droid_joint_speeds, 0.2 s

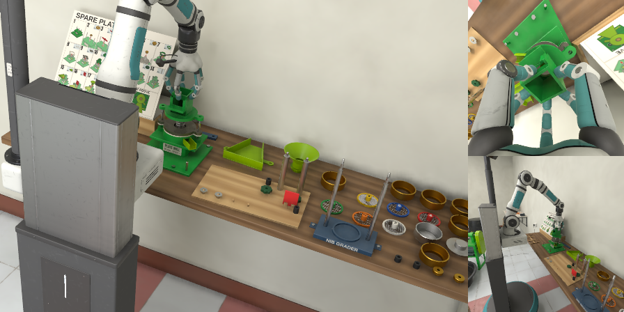R joints 0 15 110 0 55 1, 544 4 229, 0 0 -100, 100 -1 0, 52, tips 0 -38 147, 33 -11 146, 17 27 146, -17 27 145, -33 -11 146. Torso joints 703. Base. Camera -1106 -655 1119, 82 22 -53, 34 -93 13

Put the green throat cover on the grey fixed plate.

[0.00, 0.03, 0.01, 0.00, -0.04, 0.00, 0.77, 0.000, 0.000, 0.000, 0.000, 0.000, 0.000, 0.006, 0.005, 0.005, 0.000, 0.000, 0.000, 0.005, 0.003, 0.000, 0.000, 0.000, 0.000, 0.00]
